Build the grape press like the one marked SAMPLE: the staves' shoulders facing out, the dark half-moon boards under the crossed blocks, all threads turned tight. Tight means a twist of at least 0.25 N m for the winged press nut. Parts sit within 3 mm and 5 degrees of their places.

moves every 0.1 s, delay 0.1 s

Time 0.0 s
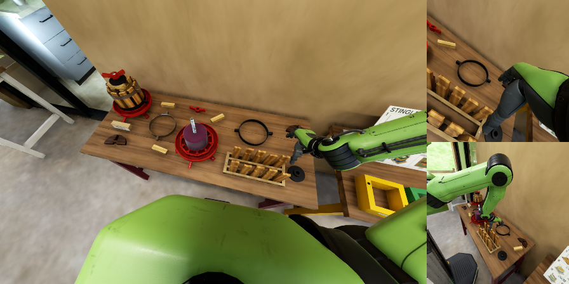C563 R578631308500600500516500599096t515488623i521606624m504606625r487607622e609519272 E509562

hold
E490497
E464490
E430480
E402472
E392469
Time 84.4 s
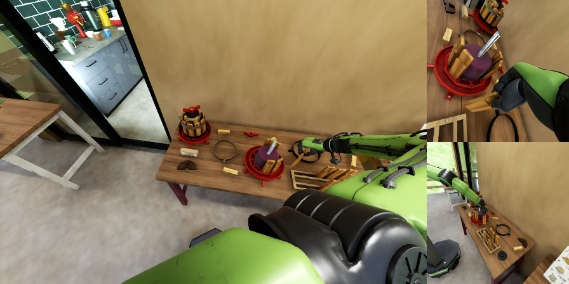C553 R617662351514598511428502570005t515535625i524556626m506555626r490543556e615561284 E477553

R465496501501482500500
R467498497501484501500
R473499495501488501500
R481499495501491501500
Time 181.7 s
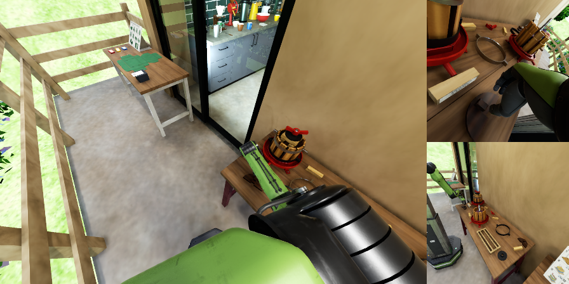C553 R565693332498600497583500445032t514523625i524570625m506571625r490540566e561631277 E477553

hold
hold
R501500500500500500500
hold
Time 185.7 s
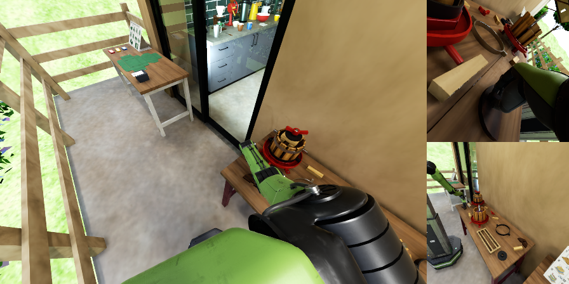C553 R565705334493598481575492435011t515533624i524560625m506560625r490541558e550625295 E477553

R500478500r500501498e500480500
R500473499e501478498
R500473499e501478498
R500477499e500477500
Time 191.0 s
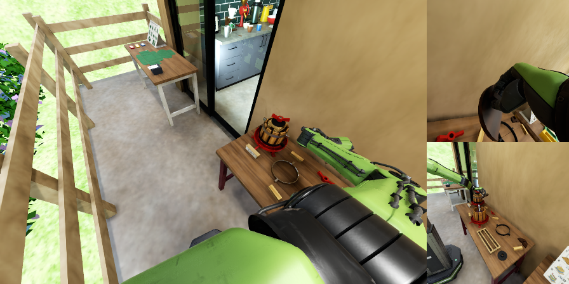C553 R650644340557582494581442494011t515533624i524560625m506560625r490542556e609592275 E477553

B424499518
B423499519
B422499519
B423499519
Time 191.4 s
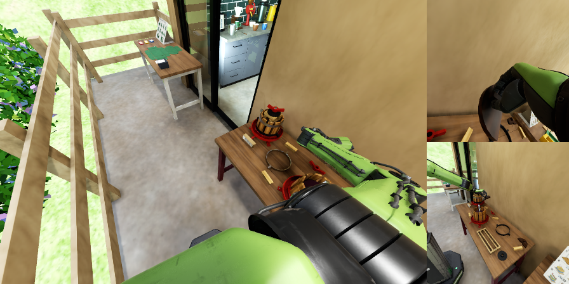C553 R650644340557582494581442494011t515533624i524560625m506560625r490542556e609592275 E477553

B423498519
B425499518
B427499516
B430499515
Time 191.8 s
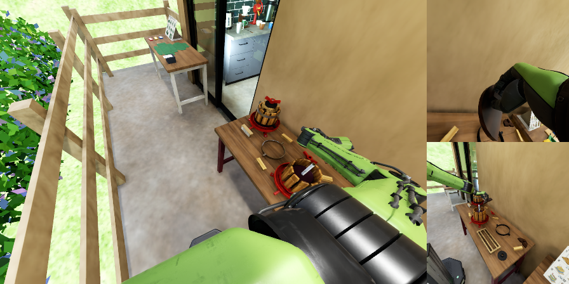C553 R650644340557582494581442494011t515533624i524560625m506560625r490542556e609592276 E477553

B432499517
B436499515
B440499514
B445499513
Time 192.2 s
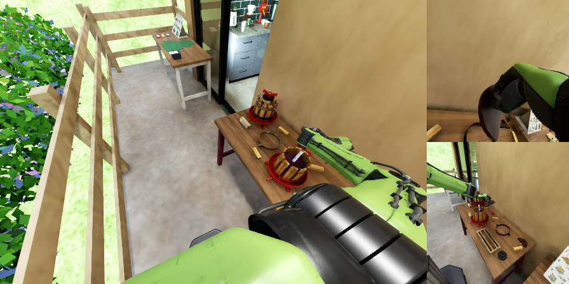C553 R650644340557582494582442494011t515533624i524560625m506560625r490542556e609592276 E477553

B449499512
B455499510
B461499509
B467499506
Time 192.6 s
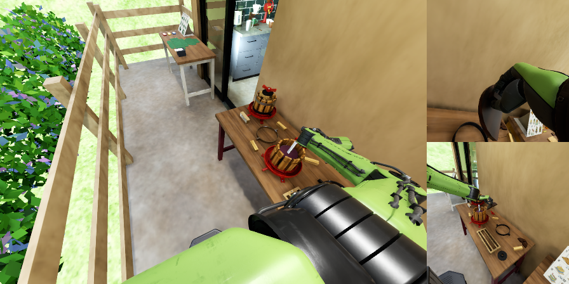C553 R650644340557582494582442494011t515533624i524560625m506560625r490542556e608592276 E477553

B473500505
B480500503
B487500503
B493500503
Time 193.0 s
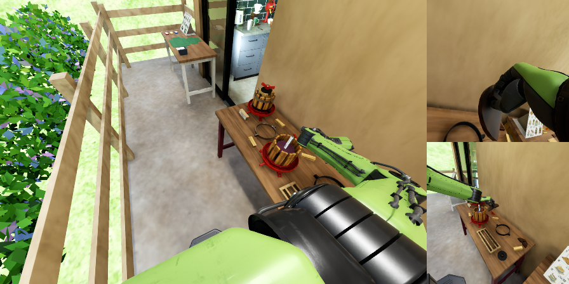C553 R650644340557582494582442494011t515533624i524560625m506560625r490542556e608592276 E477553

B496500508
B493499522
R498499501 B486499541
B480499556
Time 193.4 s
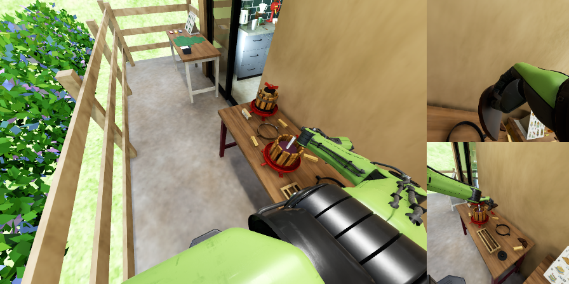C553 R650645340557582494582442494011t515533624i524560625m506560625r490542556e609592274 E477553

B477498563
R499499498 B477498565
B479499559
B483499546
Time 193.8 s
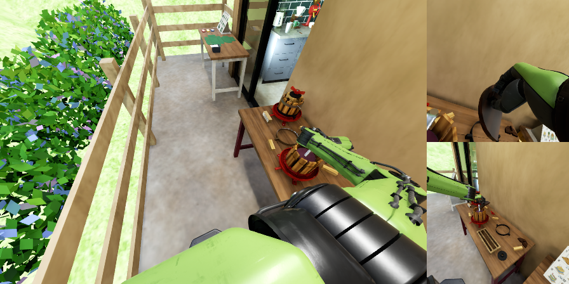C553 R650644340557582494582442494011t515533624i524560625m506560625r490542556e609592276 E477553

B488499531
R501500500
R501500499
hold
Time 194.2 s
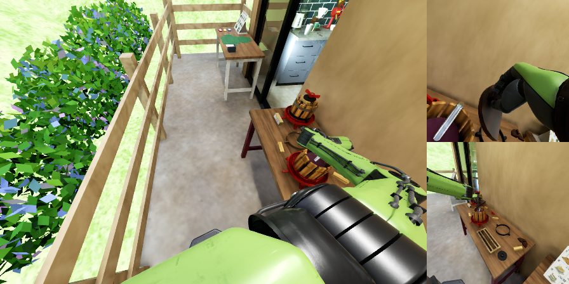C553 R650644340557582494581442494011t515533624i524560625m506560625r490542556e609592276 E477553

hold
hold
hold
hold
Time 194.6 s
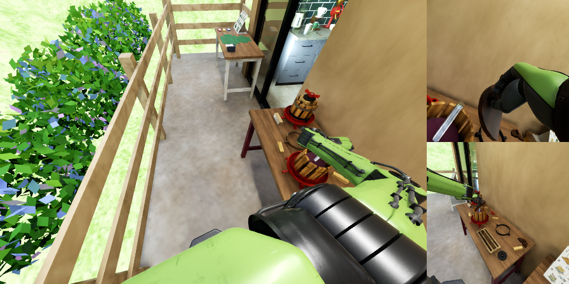C553 R650644340557582494581442494011t515533624i524560625m506560625r490542556e609592275 E477553

hold
R500499501500499500500
R501497507500496500500
R501495514501492500500
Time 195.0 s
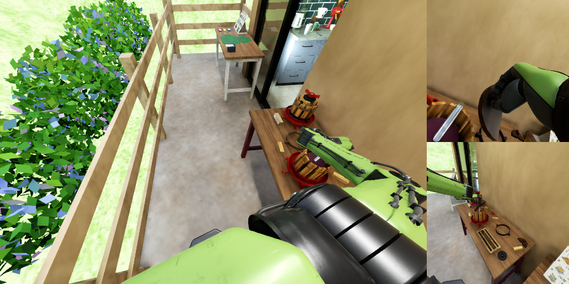C553 R650644341558582495582442496011t515533624i524560625m506560625r490542556e609592275 E477553

R501493521501488501500
R501492526501485501500
R500491529500483501500
R498492529499482501500
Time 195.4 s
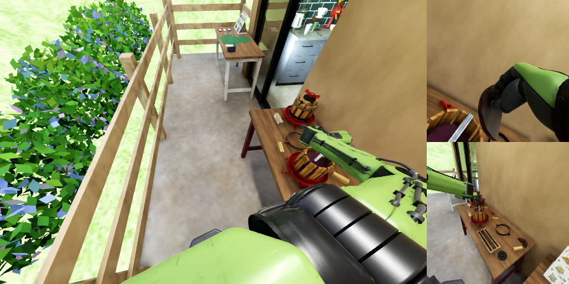C553 R651641351556582507582443511011t515533624i524560625m506560625r490542556e611587276 E477553

R496494528499481501500
R495496526499481501500
R493499524498481501500
R492502521497481502500
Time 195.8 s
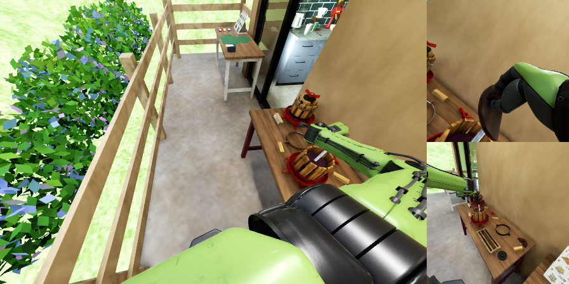C553 R649639363551584520576445534011t515533624i524560625m506560625r490542556e613582277 E477553

R492504519496481502500
R492506516495482502500
R491507513495482502500
R490509509495482502500
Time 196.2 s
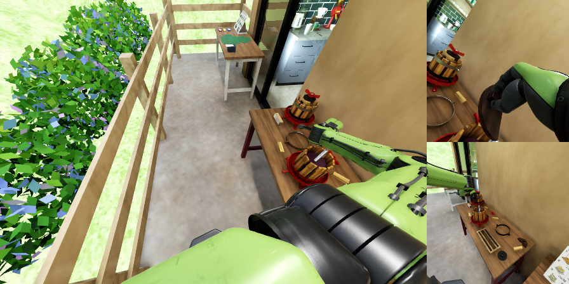C553 R645642370543586526566450556011t515533624i524560625m506560625r490542556e614578277 E477553

R490511507494482502500
R490512505493482502500
R490513502493483502500
R490513500493483502500
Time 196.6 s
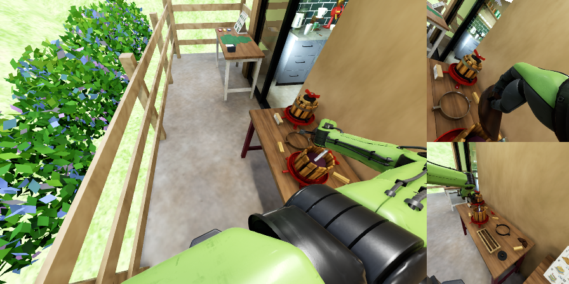C553 R641647372534590528550458576011t515533624i524560625m506560625r490542556e615574278 E477553

R489513498493483503500
R489513495492483503500
R490514492492483503500
R491514490491483503500
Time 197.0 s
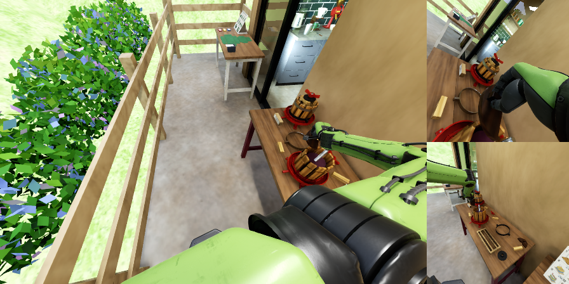C553 R636653370524594525531469590011t515533624i524560625m506560625r490542556e616570278 E477553

R492513488491484502500
R493513486491484502500
R496514483491484502500
R499512480490484502500
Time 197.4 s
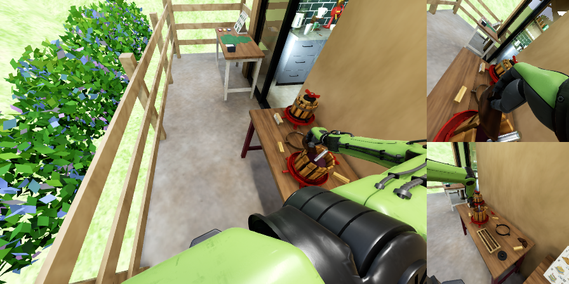C553 R633659365516597517510481598011t515533624i524560625m506560625r490542556e616568278 E477553

R505511477490486501500
R510509477491488499500
R513507479493491498500
R512505483494494498500
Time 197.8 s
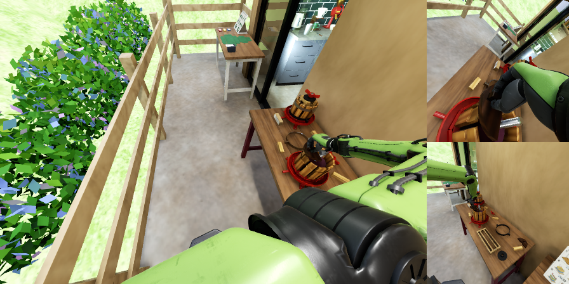C553 R636663355514599507492494600011t515533624i524560625m506560625r490542556e616566279 E477553

R508502490497497498500
hold
hold
hold
R499502500
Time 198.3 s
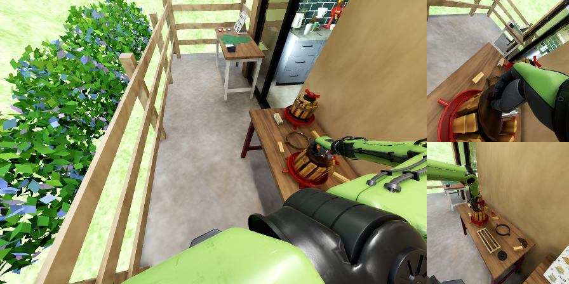C553 R639664353515599505490497599011t515533624i524560625m506560625r490542556e616566279 E477553

R500507499e500507500
R500513499e500513501
R500513500e500513501
R500508501e500508501
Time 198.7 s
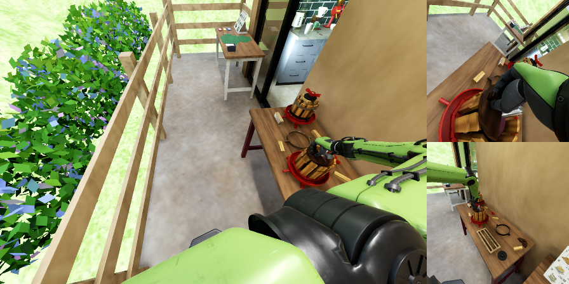C553 R639664352516599505490497599011t515533624i524560625m506560625r490542556e616566279 E477553

hold
hold
hold
hold
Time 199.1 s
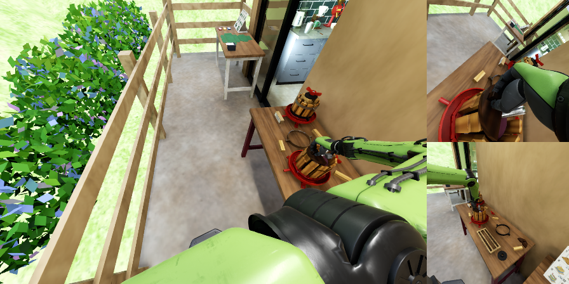C553 R639664353516599505490497599011t515533624i524560625m506560625r490542556e616566279 E477553

R505499500501500499500
R510499500503500498500
R512500499503501498500
R510500498503501498500
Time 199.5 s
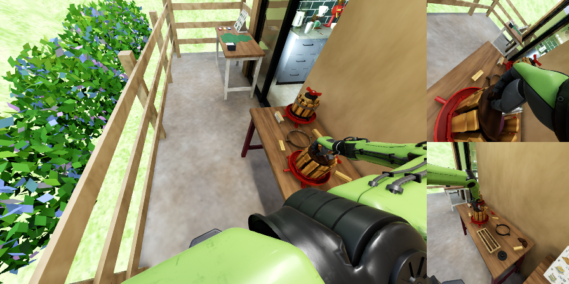C553 R642664353517598507490494599011t515533624i524560625m506560625r490542556e617568277 E477553

R506500499
hold
hold
hold
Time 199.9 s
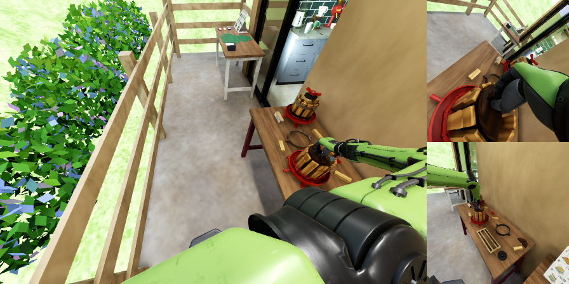C553 R644664352519598509490493599011t515533624i524560625m506560625r490542556e617570276 E477553

R500499501
R500498502
hold
hold
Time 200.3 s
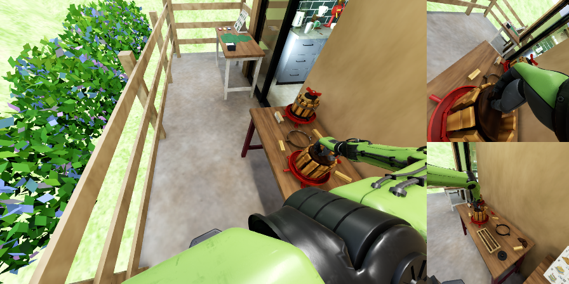C553 R644664353519598509491493599011t515533624i524560625m506560625r490542556e617569276 E477553

R500500500500500499500
hold
hold
hold
R500505500e500505500
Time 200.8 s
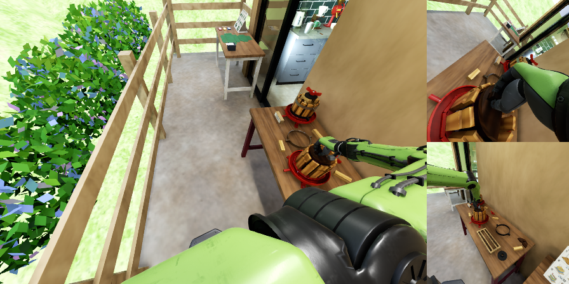C553 R644664353519598509490493599011t515533624i524560625m506560625r490542556e617569276 E477553

R500513500e500514500
R500521500e500522499
R500524500e500525499
R500524500e500524499
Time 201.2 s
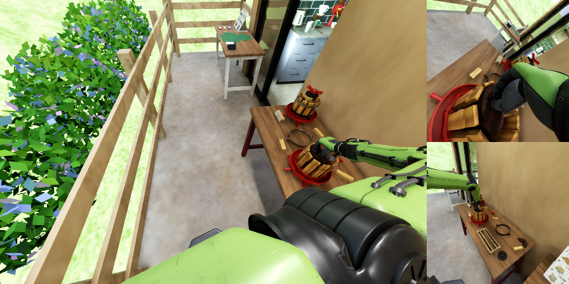C553 R644664353519598509490493599011t515533624i524560625m506560625r490542556e617571276 E477553

R500519501e500520501
R499510501e500511501
hold
R499499499
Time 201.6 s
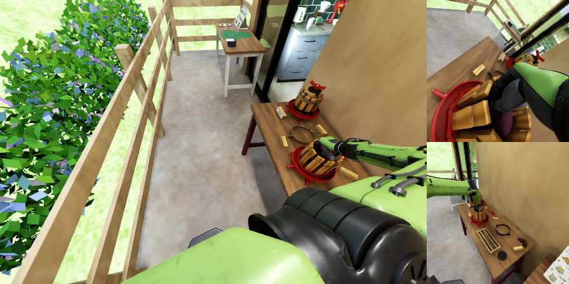C553 R644664353519598509490493599011t515533624i524560625m506560625r490542556e617569276 E477553

hold
hold
Rt501510497r500501500
Rt501505499i500497499m500498499
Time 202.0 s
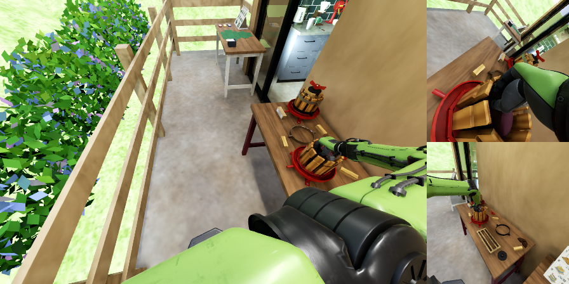C553 R644664353519598509490493599011t515533624i524560625m506560625r490543556e617569276 E477553

Rt500499500i500501500m500501500r500499500
Rt500498500i500502500m500502500r500499500
Rt500497500i500503500m500503500
Rt500497500i500504500m500504500
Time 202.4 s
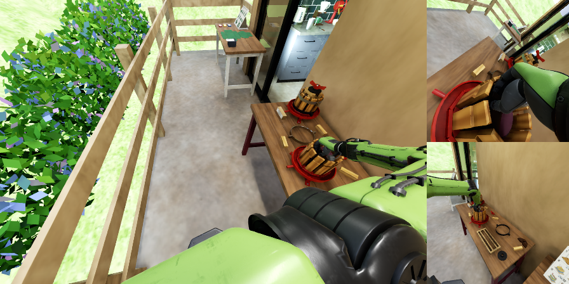C553 R644664353519598509490493599016t515531625i524562625m506562625r490542556e617569276 E477553

Rt500494500i500507500m500507500r500499503
Rr500499505
Rr500499505
Rr500499506
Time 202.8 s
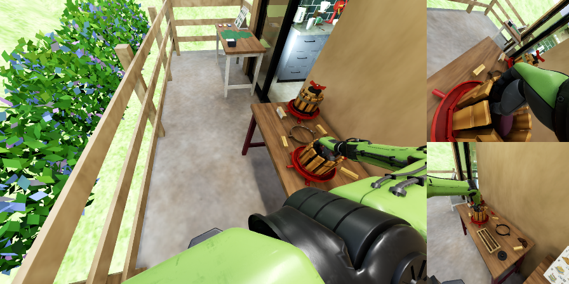C553 R644664353519598509490493599028t515525625i524568625m506569625r490541560e617569276 E477553

Rr500499505
hold
Rr500500502
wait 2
R501494500498499502500
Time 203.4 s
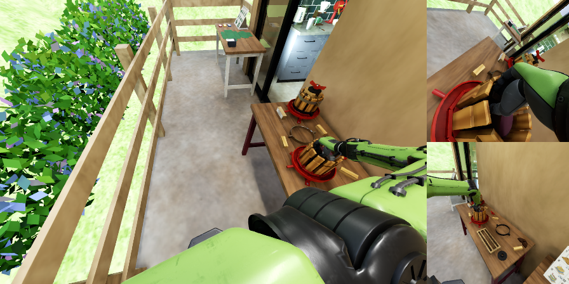C553 R644664353519598509490493599029t515525625i524569625m506569625r490540566e617569276 E477553

R501489501495498504500
R501486502494497506500
R500486501495497506500
R501486500496496506500
